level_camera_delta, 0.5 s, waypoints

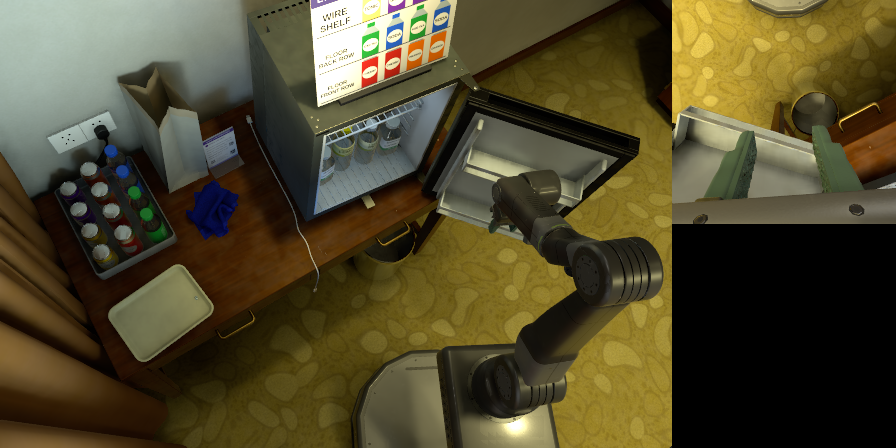R 533 1287 538, 0 100 0, -99 0 -11, 44. Base. Camera 2343, 8 92 38, 100 -9 0

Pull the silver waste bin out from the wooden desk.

R476674509500507500500 B500500500
